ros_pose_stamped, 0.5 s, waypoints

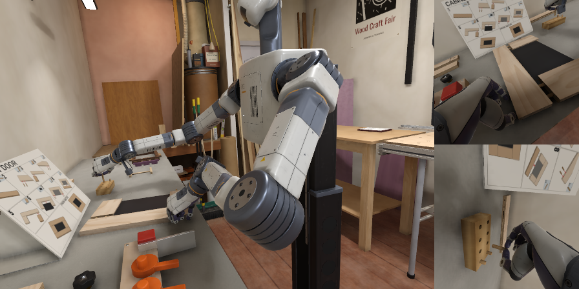R 736 -510 82, 31 -75 -59, 93 38 0, 0, tips 18 36 106, 19 54 108, 7 43 67, -10 40 61, -21 40 54. L 396 -28 16, -3 -34 -94, -100 8 0, 19, tips 14 -23 124, 15 -70 125, 6 -43 74, -10 -40 66, -22 -39 60. Base. Camera 432 679 386, -25 -95 -18, -96 27 -8
right_pose: {position: {x: 0.7362, y: -0.5103, z: 0.0819}, orientation: {x: 0.496, y: 0.740, z: -0.253, w: 0.377}}
right_gripper: {position: 0.0000}
right_thumb: {thumb_x: 0.0177, thumb_y: 0.0359, thumb_z: 0.1062}
right_index: {index_x: 0.0195, index_y: 0.0539, index_z: 0.1079}
right_middle: {middle_x: 0.0066, middle_y: 0.0434, middle_z: 0.0675}
right_ring: {ring_x: -0.0099, ring_y: 0.0402, ring_z: 0.0606}
right_little: {little_x: -0.0211, little_y: 0.0396, little_z: 0.0544}
left_pose: {position: {x: 0.3959, y: -0.0276, z: 0.0155}, orientation: {x: 0.667, y: -0.725, z: 0.119, w: 0.128}}
left_gripper: {position: 0.0188}
left_thumb: {thumb_x: 0.0145, thumb_y: -0.0229, thumb_z: 0.1241}
left_index: {index_x: 0.0150, index_y: -0.0701, index_z: 0.1252}
left_middle: {middle_x: 0.0064, middle_y: -0.0433, middle_z: 0.0744}
left_ring: {ring_x: -0.0099, ring_y: -0.0403, ring_z: 0.0660}
left_little: {little_x: -0.0217, little_y: -0.0392, little_z: 0.0596}
base: {forward: 0.0000, left: 0.0000, turn_left: 0.000}

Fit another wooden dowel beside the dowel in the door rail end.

right_pose: {position: {x: 0.6577, y: -0.4601, z: 0.1539}, orientation: {x: 0.598, y: 0.726, z: -0.238, w: 0.241}}
right_thumb: {thumb_x: 0.0184, thumb_y: 0.0396, thumb_z: 0.1042}
right_index: {index_x: 0.0200, index_y: 0.0501, index_z: 0.1059}
right_middle: {middle_x: 0.0066, middle_y: 0.0444, middle_z: 0.0645}
right_ring: {ring_x: -0.0099, ring_y: 0.0412, ring_z: 0.0576}
right_little: {little_x: -0.0212, little_y: 0.0408, little_z: 0.0526}
left_pose: {position: {x: 0.3957, y: -0.0275, z: 0.0153}, orientation: {x: 0.667, y: -0.725, z: 0.119, w: 0.128}}
left_gripper: {position: 0.0195}
left_thumb: {thumb_x: 0.0146, thumb_y: -0.0229, thumb_z: 0.1241}
left_index: {index_x: 0.0153, index_y: -0.0696, index_z: 0.1256}
left_middle: {middle_x: 0.0063, middle_y: -0.0433, middle_z: 0.0747}
left_ring: {ring_x: -0.0100, ring_y: -0.0397, ring_z: 0.0659}
left_little: {little_x: -0.0212, little_y: -0.0391, little_z: 0.0590}
base: {forward: 0.0000, left: -0.0001, turn_left: 0.000}
